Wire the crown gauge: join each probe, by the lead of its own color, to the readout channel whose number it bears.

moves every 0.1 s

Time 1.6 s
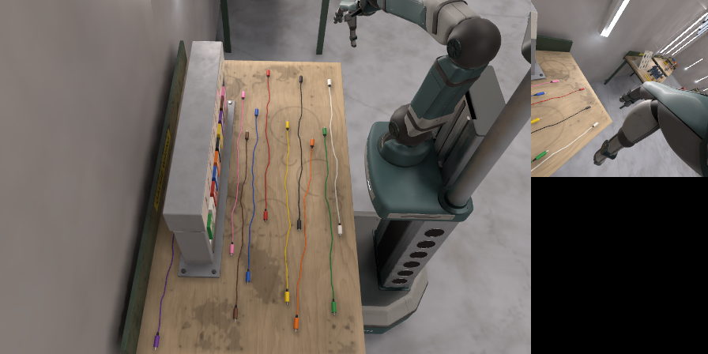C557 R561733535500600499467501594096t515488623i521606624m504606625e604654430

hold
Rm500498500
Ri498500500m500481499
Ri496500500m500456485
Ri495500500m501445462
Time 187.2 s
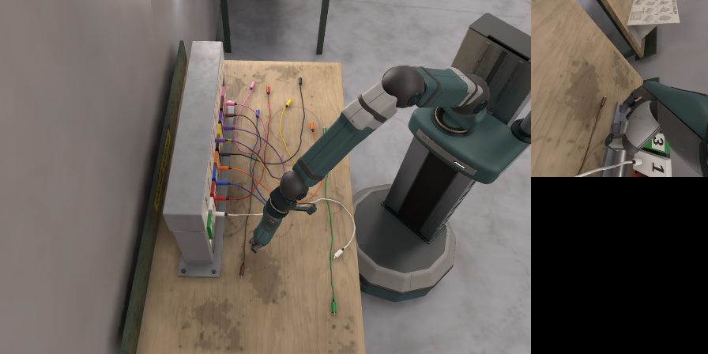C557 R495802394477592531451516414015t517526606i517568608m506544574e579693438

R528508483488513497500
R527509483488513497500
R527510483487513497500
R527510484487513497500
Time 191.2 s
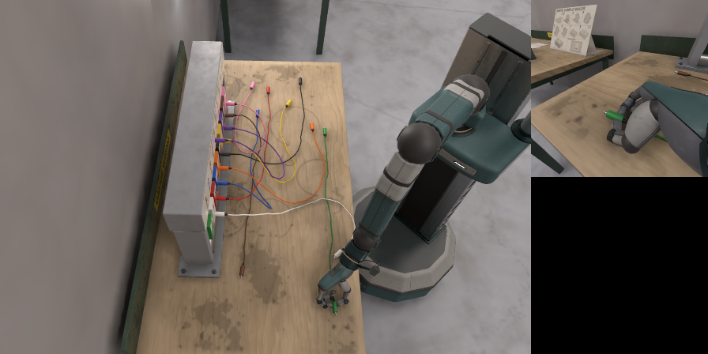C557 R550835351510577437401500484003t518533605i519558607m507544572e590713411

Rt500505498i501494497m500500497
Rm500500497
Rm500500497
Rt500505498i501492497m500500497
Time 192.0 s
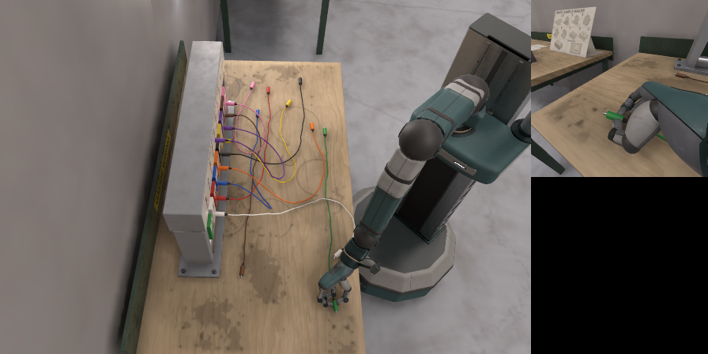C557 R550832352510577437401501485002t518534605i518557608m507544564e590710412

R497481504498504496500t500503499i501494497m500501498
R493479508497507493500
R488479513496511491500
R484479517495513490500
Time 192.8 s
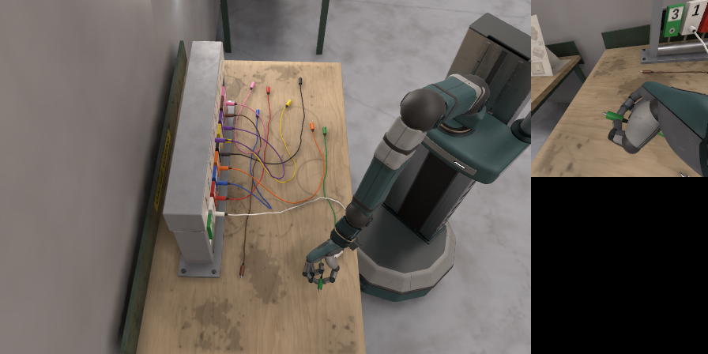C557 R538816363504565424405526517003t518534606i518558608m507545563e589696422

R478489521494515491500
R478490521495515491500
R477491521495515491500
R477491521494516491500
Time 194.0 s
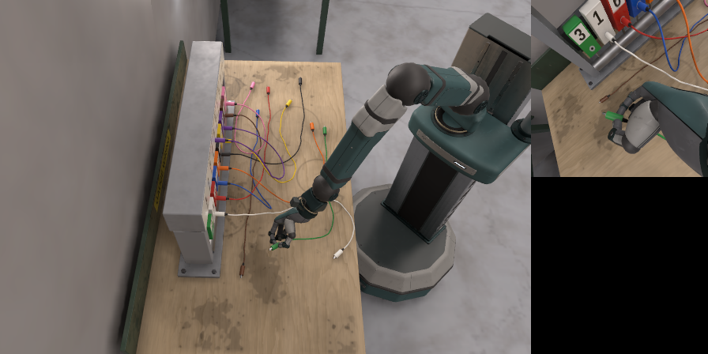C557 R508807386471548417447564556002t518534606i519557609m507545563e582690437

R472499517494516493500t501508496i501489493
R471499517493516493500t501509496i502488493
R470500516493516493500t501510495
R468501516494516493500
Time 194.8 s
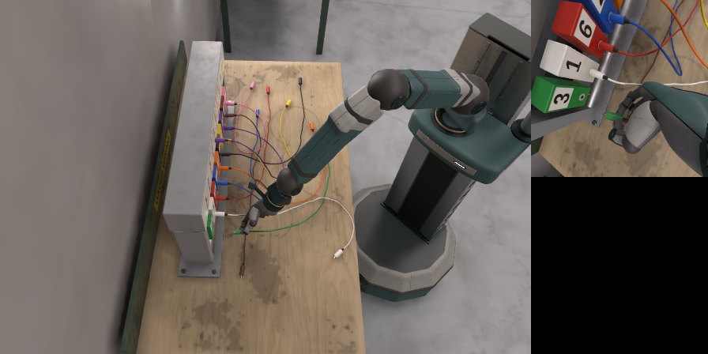C557 R480807397444542429490582557002t517534606i520557609m507545563e573700442

R480500502498505498500
R486499501499502500500t503508496i501489493
R492500500t502504498i500492496
R497499500t501505498i499493497
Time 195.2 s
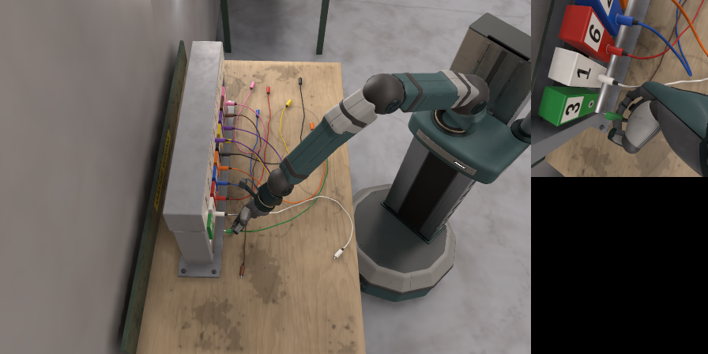C557 R474807398442542430493583556002t518534606i520557609m507545563e571704442

R500500501500500500500
hold
hold
hold
R494501501497506498500
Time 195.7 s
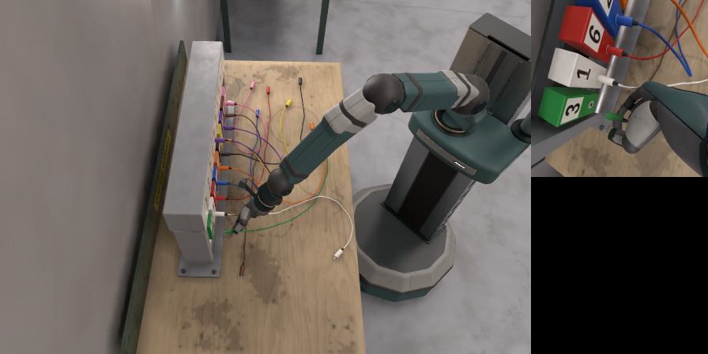C557 R474807398442542430493583556002t518534606i518557609m507545563e571704442

R488502501494511496500
R486502501495509497500
R487501501
R490500501500501500500
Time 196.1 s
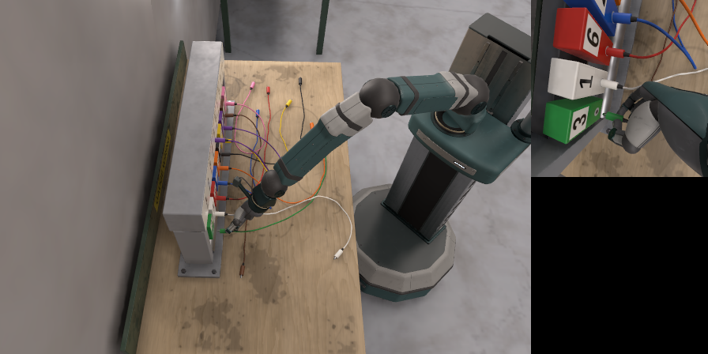C557 R469808398436540435502586551002t518534606i518557609m507545563e569708442

R493499500t501506497i502491495
R495500500t501508496i502490494
R495500500t501509496i502489494
R495499500t501510495i502488493
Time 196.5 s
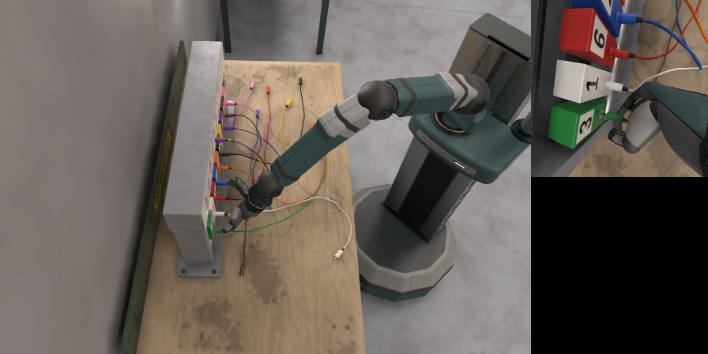C557 R467808399435540435502586551002t518534606i518557609m507545563e568710443

R496499499t501511495i503487493
R497499499i503487492
hold
Rt502512494
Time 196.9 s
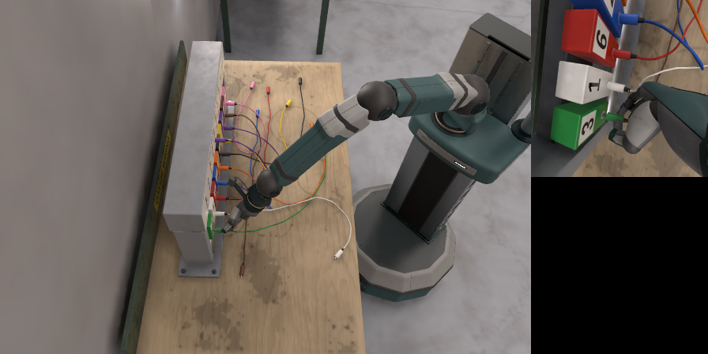C557 R466808399435540436502586551002t517534606i518557609m507545563e568711443

hold
hold
R501499499500500500500
R504500500
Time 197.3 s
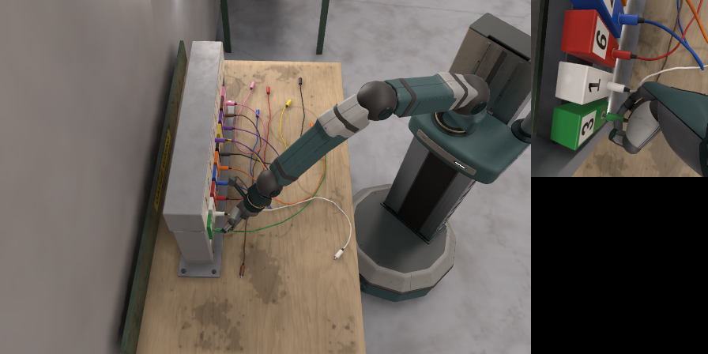C557 R466808399435540436502586551002t517534606i518557609m507545563e568710443

R506500500
R505500499
R503500499t501508496i502490494
Rt501505497i501493496
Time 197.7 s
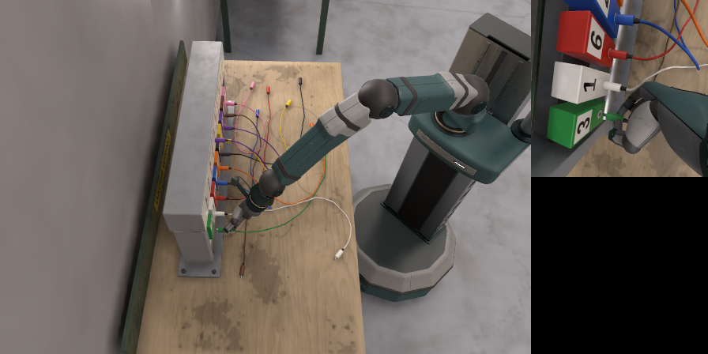C557 R468808399435540435502586551002t517534606i518557609m507545563e569709443

R501500500
hold
Rt501505498
R500499499501500497500
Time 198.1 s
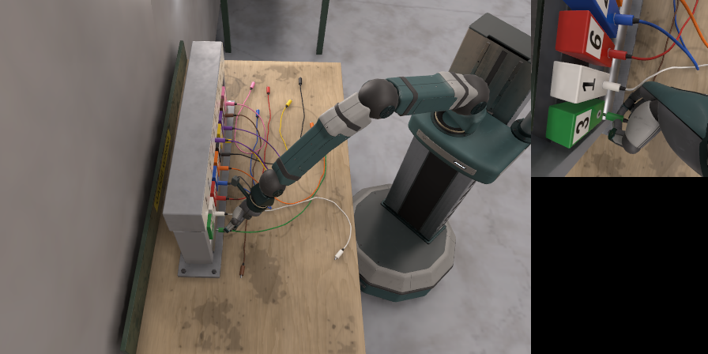C557 R468808399435540435502586551002t517534606i518557609m507545563e569709443

R499499499502500495500
R497499499502500496500
R496500500
R495500500
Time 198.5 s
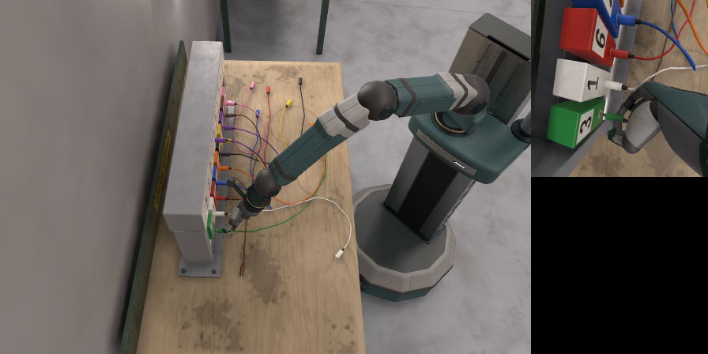C557 R467808399437545436507585553002t518534606i518557609m507545563e568710442

R496500500
R496499500t501506497i502492496
R496499500t501507497i502491495
R497500500500500500500t501509496i502490494
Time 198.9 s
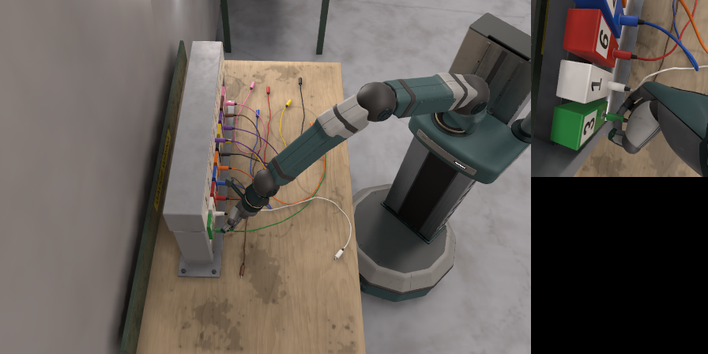C557 R466808399437545436507585553002t517534606i519557609m507545563e568711443

Rt501510495i502489493
Rt502511495i502488493
Rt502512494i502487493
hold
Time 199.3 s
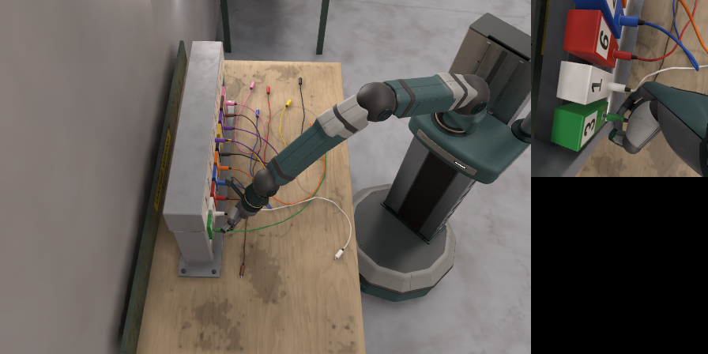C557 R466808399437545437507585553002t517534606i520557609m507545563e568711443

hold
Ri498487492
hold
hold
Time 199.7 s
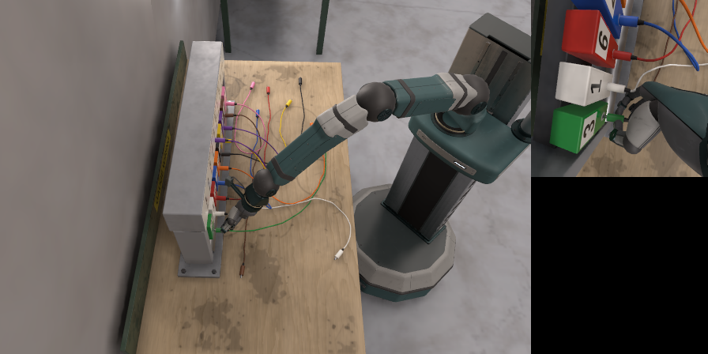C557 R466808399437544437507585552002t515534606i521557609m507545563e568711443

hold
hold
hold
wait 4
R502500499
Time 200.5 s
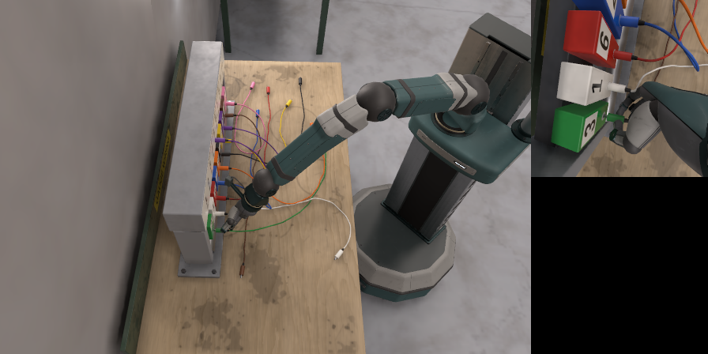C557 R466808399437545437507585553002t516534606i520557609m507545563e568711443

R505499499
R506500499
R505499499t503510495i501488493
Rt502507497i500491496
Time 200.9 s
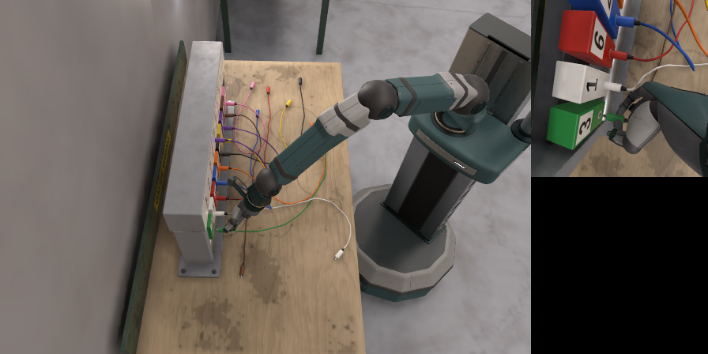C557 R468807399437545436507585553002t516534606i519557609m507545563e568709443

R501500500t502505497i500492496
hold
hold
hold
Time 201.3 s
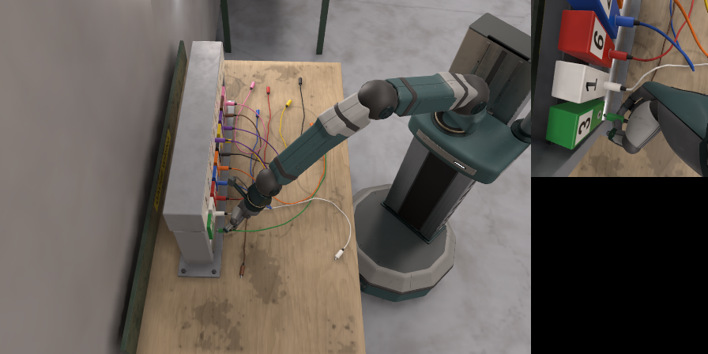C557 R468808399437545436507585553002t517534606i518557609m507545563e568709443

R500500499497502502500
R499501499495504504500
R497501500
R495500500499501501500
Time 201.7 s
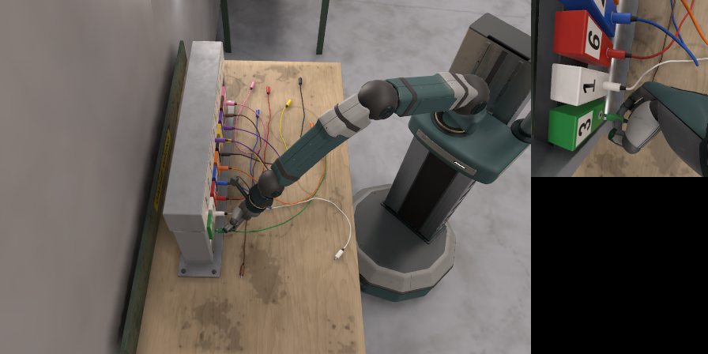C557 R467808399433540437506587549002t517534606i518557609m507545563e568709442

R495500500
R496500500
R497499500
R496499500t501506497
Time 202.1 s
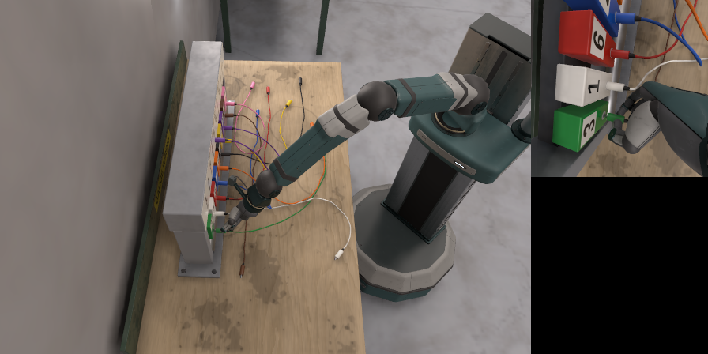C557 R466807399433540437505587549002t517534606i518557609m507545563e568711442

Rt501506498
Rt502507497i502491495
R498500500t502508496i502490494
Rt502509496i502489494
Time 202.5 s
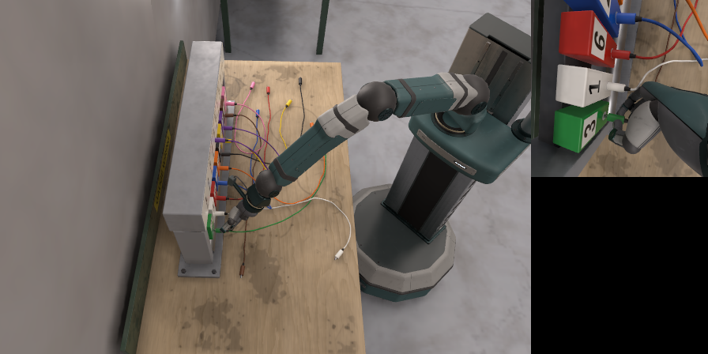C557 R465808399433540437505587549002t517534606i518557609m507545563e568711443

R499500500t502511495i502488493
R502500500t502512494i503487492
R504500500
R506500499
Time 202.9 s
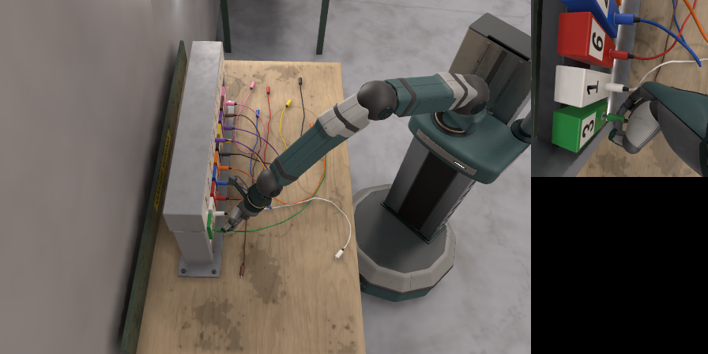C557 R466807399433539437505587549002t517534606i518557609m507545563e568710443

R505500499
R503500500t502509496i502490494
Rt501506497i501493496
hold
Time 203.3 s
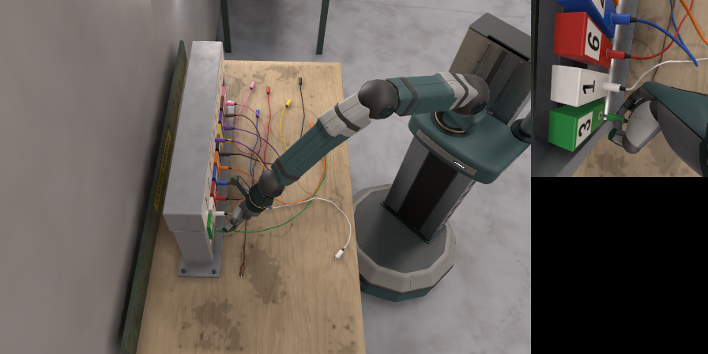C557 R467808399433539437505587549002t517534607i518557609m507545563e568709443

hold
hold
R500500500501499499500
R500500500502499498500
R498500500
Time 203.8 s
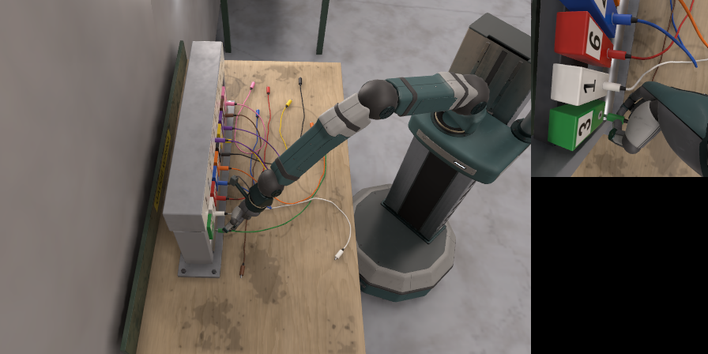C557 R468808399434541437506587550002t517534607i518557609m507545563e568709443

R496500500
R495500500
R496499500
R497499500
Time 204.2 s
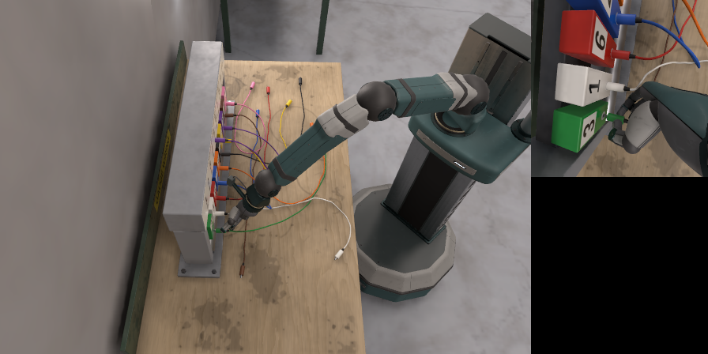C557 R466808399434542437507586550002t517534606i518557609m507545563e568711443

R497500500
R497500500
Rt502508496i502491495
Rt502509496i502490494
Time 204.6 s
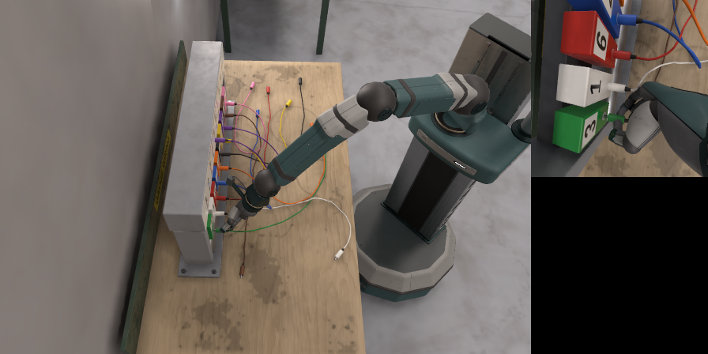C557 R466808399434542437507586550002t516534606i518557609m507545563e568711443

Rt502510495i502489494
R498500499t503513493i503486491
R495499498499502499500t504521488i505479486m500500501
R493498498498504499500t504524484i505477482
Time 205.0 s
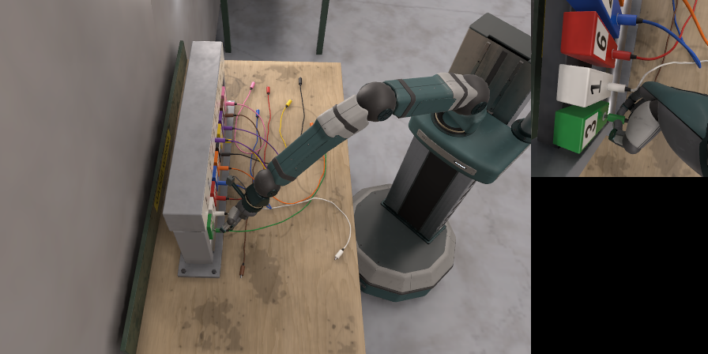C557 R465807399434542438508586550002t516534606i518557609m507545563e568712443

R491497498498504499500i506476482
R490497498m500500499
R490496498
R490496498
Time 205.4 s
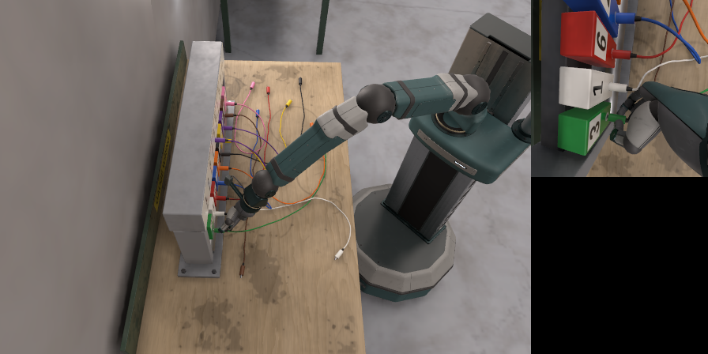C557 R464807399432542439511587548002t515535606i518557609m507545563e567713442

hold
R490497497
R492498498
R492498499
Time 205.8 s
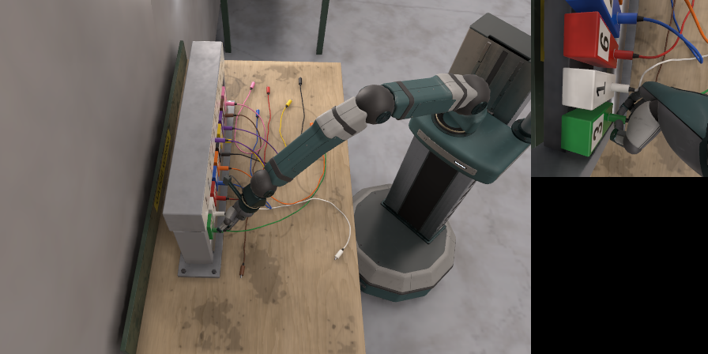C557 R463807399432541440511587548001t515535606i518557609m507545562e567714442

R491497498
hold
hold
R497498499
R503499500500500500500
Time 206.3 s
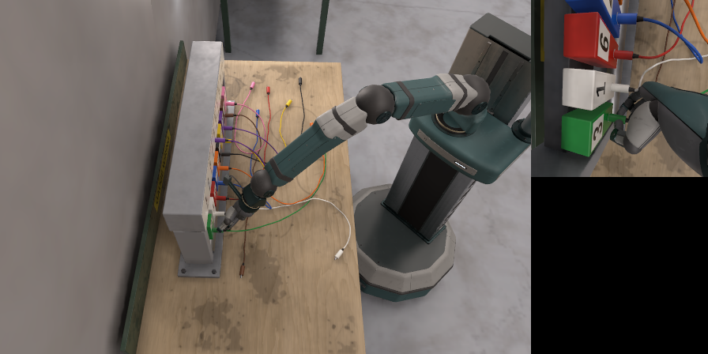C557 R463807399432541440511587547001t515535606i518557609m507545562e567713443

R503500500
Rt505525483i506475480
R502499500
R502499499
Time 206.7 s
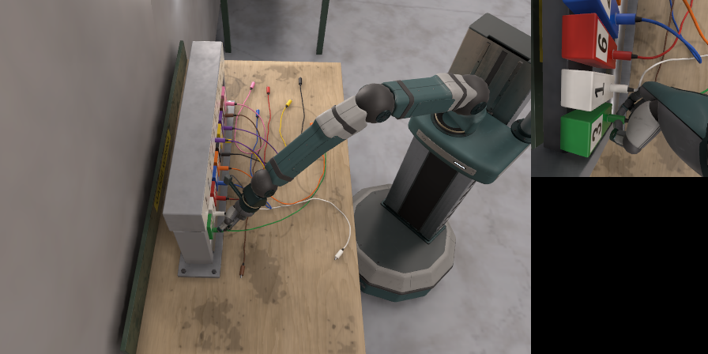C557 R463807399431541440511587547001t516534607i518557610m507545562e567712443

Rt505525483i506475480
R501500500t504519489i504482486m500499503
R500500501500500500500t502505496i501497495m500498507
Rt501495501i499509498m500500508
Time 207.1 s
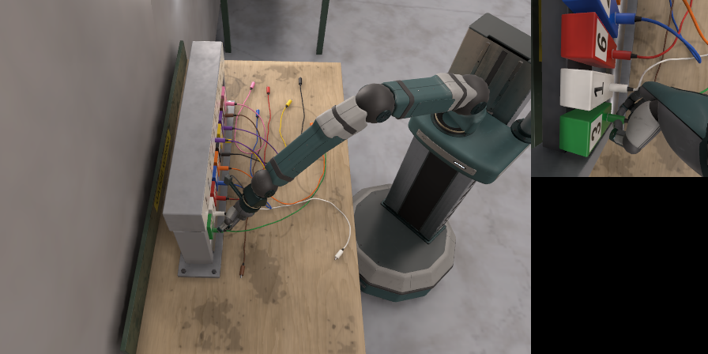C557 R464807399432541440511587547001t516534607i518557609m507544566e567712442

R500499501t502492499i499511498m500501507
R500499501t501492500i499510499m500500505
R501499501t500496500i499507500m500499504
R503498503500500500500m499500502
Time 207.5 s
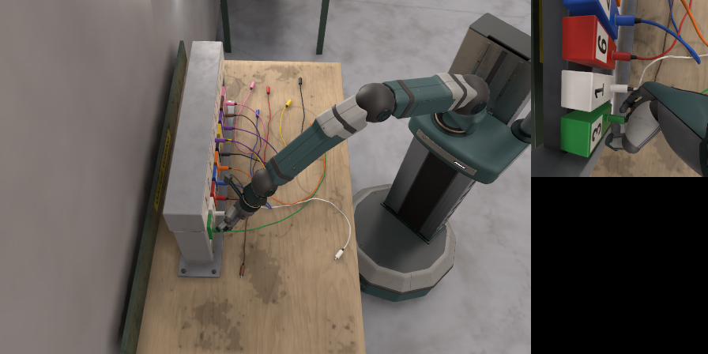C557 R464807400431541440512587547014t518527606i517567607m507544573e567712443

R505496506t500501500m499500501
R508493510500501501500
R511489513500500501500i500499500
R516486510502495504500
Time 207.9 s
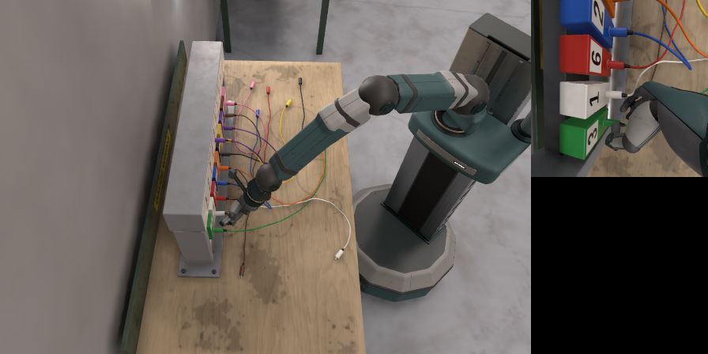C557 R467804404431541441511588547015t517527607i517570607m506544574e569706445

R519483506504491508500i500498500
R520482501504489510500i500498500
R521483499505488510500i500498500
R522486497505488509500i500498500
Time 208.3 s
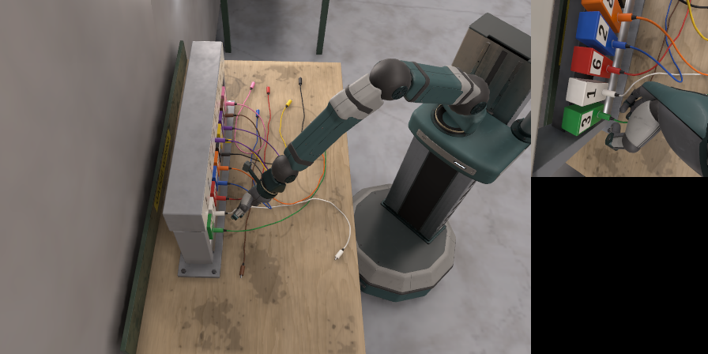C557 R474797405434536434495586552014t517527606i517568607m506543574e574694446

R523489497505489509500
R521493498504490508500
R517497500504493507500
R510499501502496504500
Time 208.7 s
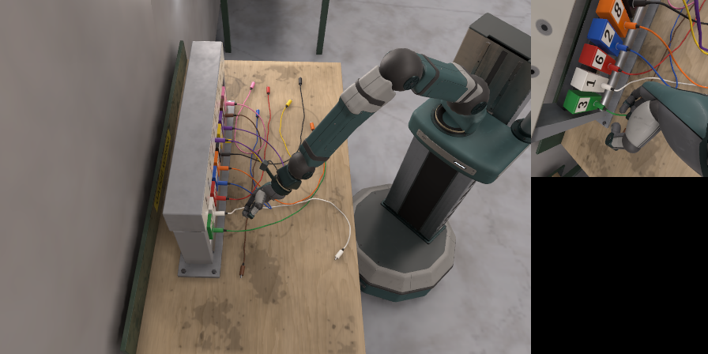C557 R484793404441533426474579555013t517528606i517567608m506543574e579688447

hold
hold
R500500499
hold
hold
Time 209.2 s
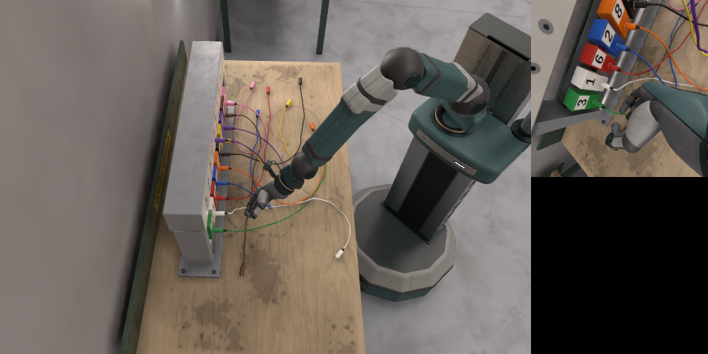C557 R485793404442532426473579556013t517528606i517567608m506543574e579688447

B502500505
B507500519
B513500538
R500501498 B517501553
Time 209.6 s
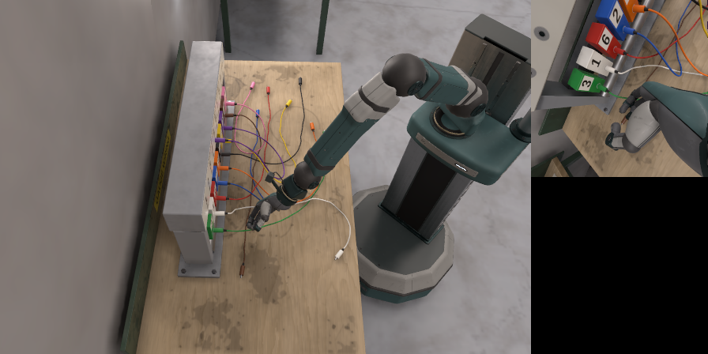C557 R488793394446532423470579554013t517528606i517567608m506543574e579688441

R500501498 B519501558
B517501550
B512500535
R500499502 B506500516
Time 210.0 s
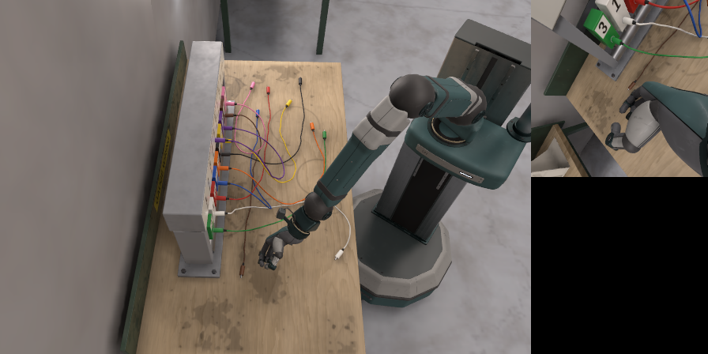C557 R498793364458533415462579549013t517528606i517567608m506543574e581688426

R500499503
hold
hold
hold
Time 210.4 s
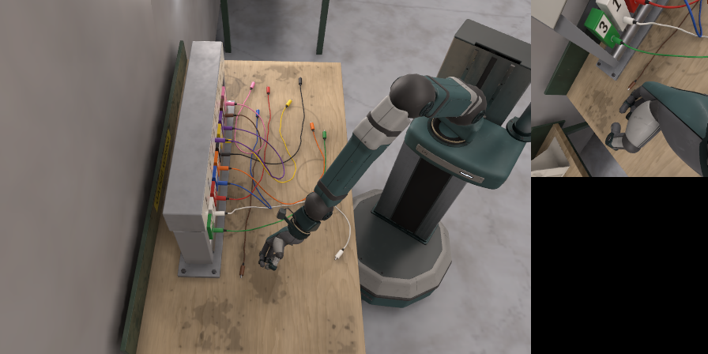C557 R498793364458533415462579549013t517527606i517567608m506543574e581688425

hold
R503499512503498502500t500499500i500501500
R507499525506496504500
R512499539509493507500
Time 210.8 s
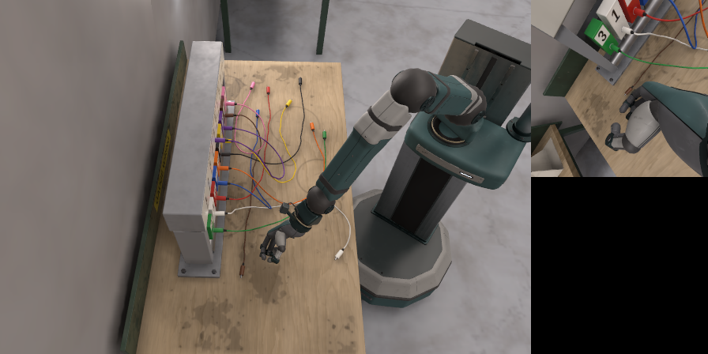C557 R500793371460536416457574552014t517527606i517568608m506543574e582685428

R515500548512492508500
R516500553513491508500
R515501553514492508500
R515502553514492508500
